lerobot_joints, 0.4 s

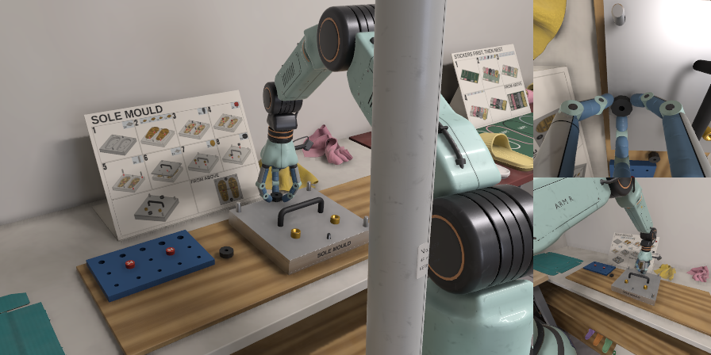R joints 14 48 74 3 50 -166, 584 -147 70, 2 0 -100, -87 49 -1, 29, tips 0 -23 147, 19 11 146, -20 11 147. Torso joints 280. Base. Camera -297 527 657, 73 -53 -44, -58 -82 3
{"j1.pos": 13.9, "j2.pos": 47.8, "j3.pos": 73.5, "j4.pos": 2.9, "j5.pos": 50.4, "j6.pos": -166.1, "grip.pos": 21, "thumb_x.pos": 0.0, "thumb_y.pos": -22.7, "thumb_z.pos": 147.2, "index_x.pos": 19.3, "index_y.pos": 11.2, "index_z.pos": 146.4, "middle_x.pos": -20.0, "middle_y.pos": 10.9, "middle_z.pos": 146.9, "t1.pos": 279.7, "forward.pos": 0.0, "left.pos": 0.0, "turn_left.pos": 0.0}

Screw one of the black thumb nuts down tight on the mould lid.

{"j1.pos": 13.8, "j2.pos": 47.9, "j3.pos": 73.4, "j4.pos": 2.9, "j5.pos": 50.6, "j6.pos": -167.7, "grip.pos": 9, "thumb_x.pos": 0.0, "thumb_y.pos": -14.8, "thumb_z.pos": 144.1, "index_x.pos": 11.7, "index_y.pos": 6.2, "index_z.pos": 143.4, "middle_x.pos": -10.6, "middle_y.pos": 6.2, "middle_z.pos": 143.1, "t1.pos": 279.7, "forward.pos": -0.1, "left.pos": -0.2, "turn_left.pos": 0.0}
